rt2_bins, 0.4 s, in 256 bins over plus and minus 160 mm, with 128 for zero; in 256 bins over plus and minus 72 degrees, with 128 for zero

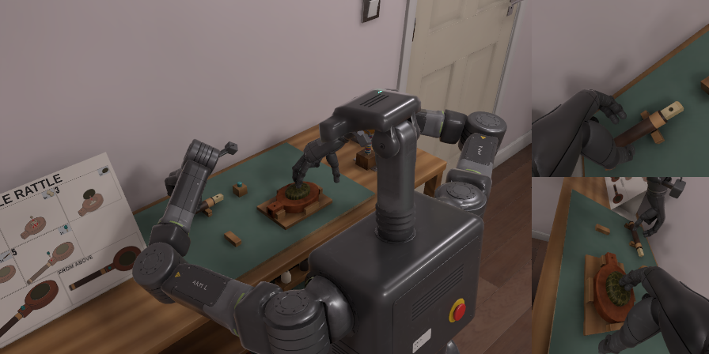R 470 -251 86, 2 3 -100, 51 86 4, 92, tips 15 -6 124, 23 101 125, 7 100 127, -10 40 66, -22 39 60. L 647 45 69, 0 0 -100, -100 0 0, 42, tips 15 -19 124, 24 -75 125, 6 -75 125, -10 -40 66, -21 -39 60. Base. Camera -379 615 950, 64 -51 -57, -65 -76 -3

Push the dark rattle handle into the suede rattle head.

0 128 128 130 128 128 128 7 128 128 128 128 128 128 128 128 127 128 128 128 128 128 128 128 128 128 128 128 128 144 128 128 128 128 128 128 128 128 128 128 128 128 128 128 128 128 128 128
